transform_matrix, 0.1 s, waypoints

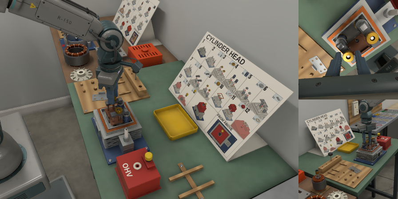R 450 -70 944, 0 0 -100, -73 -69 0, 29. Base. Camera 188 -606 1454, 46 59 -66, 81 -58 5
matrix: 0.687 -0.726 0.004 0.450 -0.726 -0.687 -0.002 -0.070 0.004 -0.002 -1.000 0.944; gripper: 0.029
base: 0.000 0.000 0.000

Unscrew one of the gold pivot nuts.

matrix: 0.036 -0.999 0.005 0.450 -0.999 -0.036 -0.004 -0.070 0.004 -0.005 -1.000 0.943
